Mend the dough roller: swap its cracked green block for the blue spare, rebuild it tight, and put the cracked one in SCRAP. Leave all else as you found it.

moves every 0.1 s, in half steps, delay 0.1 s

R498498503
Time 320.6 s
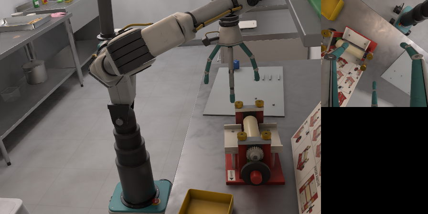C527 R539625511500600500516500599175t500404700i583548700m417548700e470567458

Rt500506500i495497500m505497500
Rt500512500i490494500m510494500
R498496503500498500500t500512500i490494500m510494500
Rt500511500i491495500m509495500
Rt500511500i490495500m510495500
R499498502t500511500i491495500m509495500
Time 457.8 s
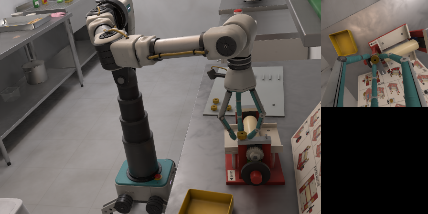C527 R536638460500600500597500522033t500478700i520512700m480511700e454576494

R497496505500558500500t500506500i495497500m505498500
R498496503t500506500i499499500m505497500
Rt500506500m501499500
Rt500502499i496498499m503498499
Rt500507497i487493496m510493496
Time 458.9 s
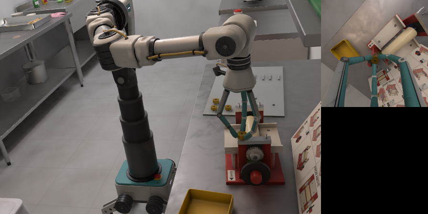C527 R536638460500600500596500528021t500485699i515509700m484509700e453575494

R500496500500358500500t500514495i480489492m521490492
R501496503500356500500t500516494i478488491m523489491
R501496503500356500500
R501496503500356500500
R501494503500356500500
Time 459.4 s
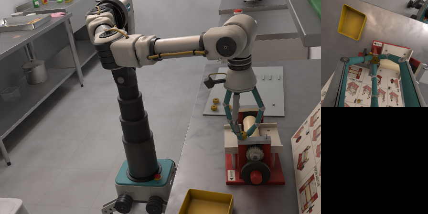C527 R536638459500600500525500597021t500486699i515509700m484509699e454575494

R501494506500356500500
R501494506498356499500
R500494507498354499500
R498494506500354500500
R498494506500356500500e504496501
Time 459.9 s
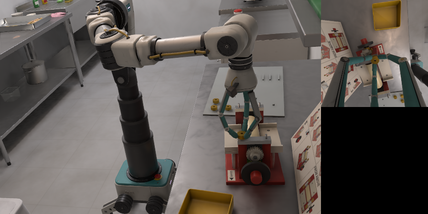C527 R537638460500600500429500570021t500486699i515509700m484509700e454576494

R498494506500356500500
R497494508501356498500
R496494507500356500500
R496494507500356500500
R496494507500356500500
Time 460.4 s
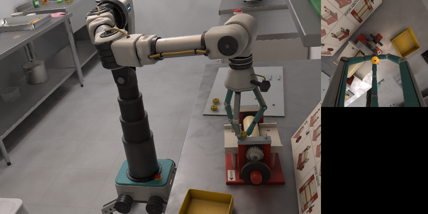C527 R537638460500600500403500474021t500486699i515509700m484509700e454575494

R494494506500354500500
R495494504500354500500
R495494504500356500500
R493494503500356500500t500515495m523490491
R493494503500356500500
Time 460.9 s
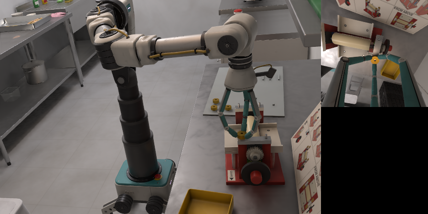C527 R537638460500600500464500407021t500485699i515509700m484509700e454575494

R494494501500356500500e504496501
R494494501500356500500
R496494499500380500500t500508498i489494496m512494496
R497496501500422500500t500501500i499500500m500499500
R497496501500486500500t500499500i501501500m499500500
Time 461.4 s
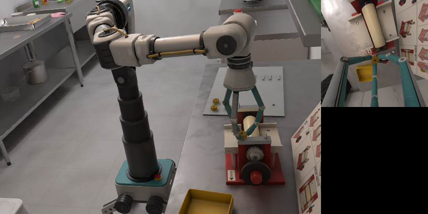C527 R536638460500600500557500418022t500485699i516509700m484509700e453575494

R498496503500554500500t500499500i501501500m499501500
R498496503500604500500t500499500i501501500m499502500
R499496504500630500500t500498500i501501500m498502500
R502498504500638500500t500494499i503502499m496502499
R502498504500640500500t500494500m497501500
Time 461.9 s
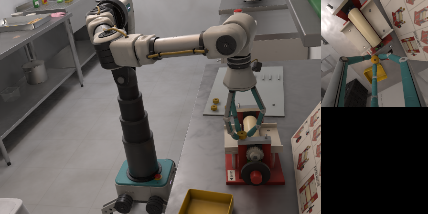C527 R536638460500600500501500400030t500480699i519511700m481512700e453575494

R501498503500640500500i501501500e509498501
R499496502500640500500
R499496502498642499500
R501496503498642499500
R501496503500642500500
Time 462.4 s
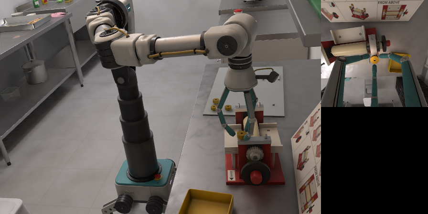C527 R537638460500600500421500438035t500476699i520512700m479512700e454575494

R499496502500640500500
R498498503500640500500
R496498502499640502500
R496498502499642502500
R497496501500642500500e507496500
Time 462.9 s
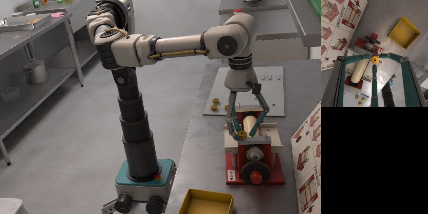C527 R537638460500600500410500544035t500476699i520512700m479512700e454576494

R499496502500642500500
R497496501498640499500
R496496502500640500500
R495498504500640500500
R495498504500642500500
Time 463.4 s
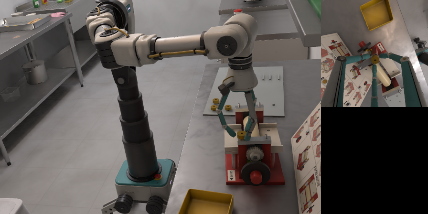C527 R537638460500600500490500600035t500476699i520512700m479512700e454575494

R497496505500642500500
R497496505500618500500t500505500i495497500m505497500
R498496503500576500500
R498498503500538500500t500505500i495497500m505497500
Rt500505500i499499500m505497500
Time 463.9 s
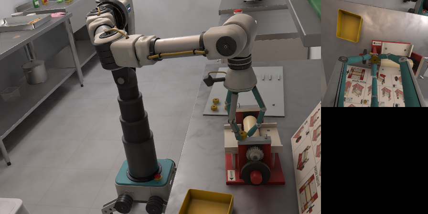C527 R537638460500600500560500580025t500481699i517509700m483510700e454576494

Rt500505500m505497499
Rt500503499i494497498m505497498
Rt500508497i485493495m512493495
Rt500511495i482491493m515491493
R498496503500492500500t500511496i483491494m515491494
R498496503500454500500
R498494503500410500500m515492495
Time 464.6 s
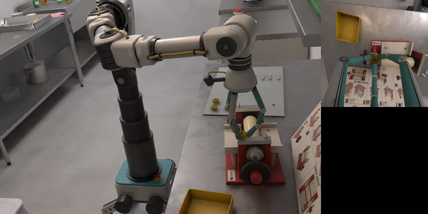C527 R537639460500600500559500581021t500484699i516509700m485508699e454576494

R501494503500378500500m515493495
R501496503498364499500i485490494m516494494e509496501
R501496503498360499500
R499494504498358499500
R499496504500358500500i484488494m517494494
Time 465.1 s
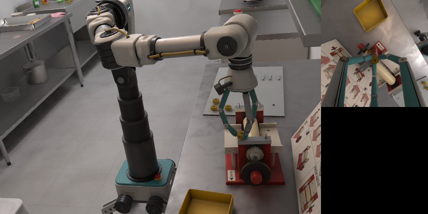C527 R537638460500600500475500597021t500484698i515510700m485508699e454575494

R499496504500358500500
R499496504500358500500
R499494504500358500500
R499494504500358500500
R499496504500358500500m518495494
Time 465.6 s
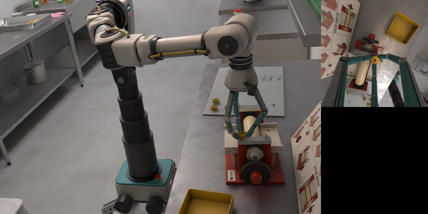C527 R537638460500600500404500529021t500484699i515509700m485508699e454575494

R498496503501358498500t500512496i482487492m520494493
R498494503501358498500t500513496i480485491m522492492
R498494503501358498500t500514495i478485490m523491491e503496499
R498494503500358500500i479485491
R498494503500358500500m524492491
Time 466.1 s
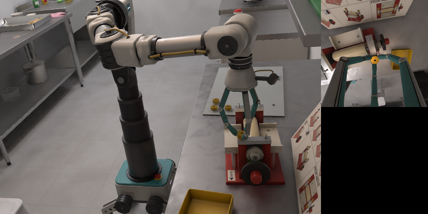C527 R537638460500600500425500433021t500484698i515509699m485508699e454575494

R498494503500358500500
R498494503501358498500
R498494503501358498500
R498494503501358498500
R498494503500364500500
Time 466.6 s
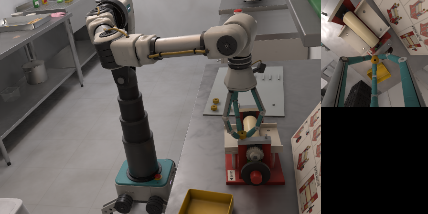C527 R536638460500600500518500402021t500484698i516508700m486509699e454575494

R498492503500402500500
R499490504i477488491m521491492
R499490504
hold
hold
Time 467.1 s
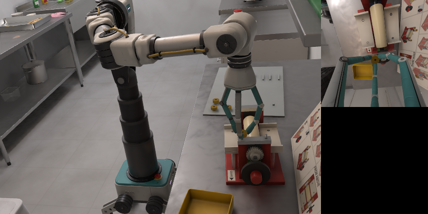C527 R536637460500600500566500424021t500485698i517508700m487509699e454575494

hold
R499478504500502500500
R501460510500506500500t500513496i476488490m521490492
R503444531500518500500
R507444558500530500500e501482503
R513452588500540500500e499484502
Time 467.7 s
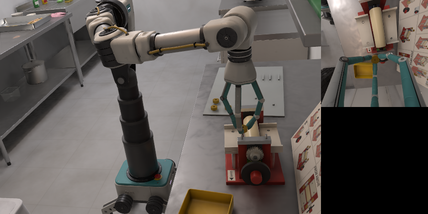C527 R537633461500600500563500422021t500485698i517508700m487509699e454574494

R518468610500544500500
R521484624500546500500
R522494633500544500500
R523502635500544500500i475489490m520490492
R523510638500542500500
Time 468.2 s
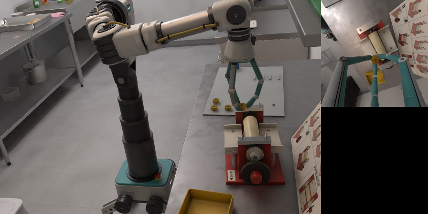C527 R541627483500600499537500407021t500485698i517508700m487509699e454572494

R523516638500542500500
R523520635501542498500
R521524634503542499500e537506510
R521528634503540499500e542504513
R522532633502540501500
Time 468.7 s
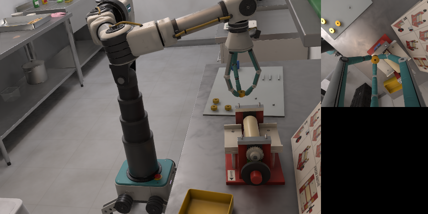C527 R546631511500600499507499400021t500485698i516509700m486509699e460573496

R525536632500538500500
R523540631500540500500
R522544630501538498500
R521550627501540498500
R521554624501540498500
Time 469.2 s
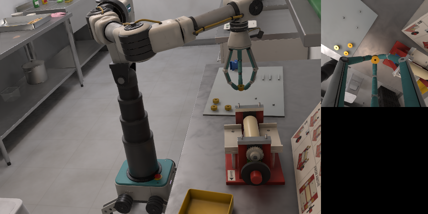C527 R552640541500600499476499403021t500485698i516509700m486509699e475576502

R520560621500540500500
R519566619500538500500e564524540
R518576613500538500500t501512497m521491492
R518584603501538498500
R514594587501538498500
